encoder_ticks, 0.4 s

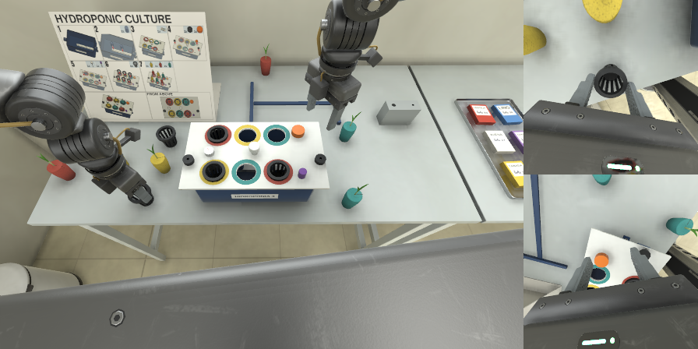R joints 115 26 -119 110 -66 15 56, 499 -201 1021, 0 0 -100, -90 -44 0, 66. L joints 101 40 -123 127 -65 -8 -49, 405 275 907, 0 0 -100, -67 -75 0, 54. Torso joints 767. Base. Camera 115 -8 1445, 49 -6 -87, -12 -99 0
3355,2343,696,3302,1296,2221,2682,66,3198,2501,654,3497,1314,1958,1496,54,767,0,0,2048

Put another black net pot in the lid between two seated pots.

3356,2344,696,3304,1296,2220,2683,66,3234,2505,667,3519,1296,1992,1516,48,767,0,0,2048
